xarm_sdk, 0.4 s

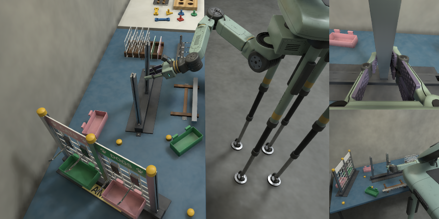R 787 85 175, 90 -3 -43, 0 -100 6, 26. Base. Camera 598 973 931, 8 -66 -75, -99 -12 0
arm.set_servo_cartesian([786.8, 85.3, 175.1, 171.7, -64.3, 7.7])
arm.set_gripper_position(181)
base.move(0.0, 0.0, 0.0)

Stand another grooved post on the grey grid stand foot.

arm.set_servo_cartesian([797.3, 77.6, 159.7, 178.5, -60.7, 1.6])
arm.set_gripper_position(0)
base.move(-0.1, 0.1, 0.0)
